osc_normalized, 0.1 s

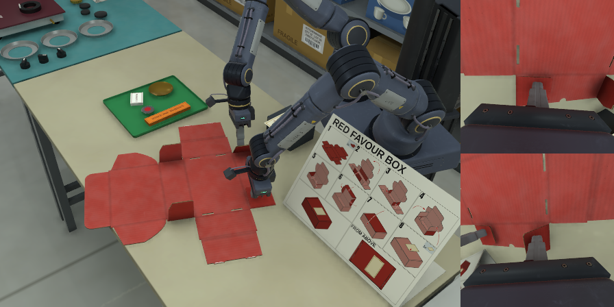R 463 -52 57, 2 26 -97, -8 -96 -26, 0. L 477 136 21, -2 -26 -97, -7 -96 26, 0. Base. Camera 833 1058 1052, -22 -71 -67, -96 28 1

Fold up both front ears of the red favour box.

[0.002, 0.041, -0.059, 0.000, 0.000, 0.000, 1.00, 0.001, 0.000, 0.018, 0.000, 0.000, 0.000, 1.00, 0.000, 0.000, 0.000]
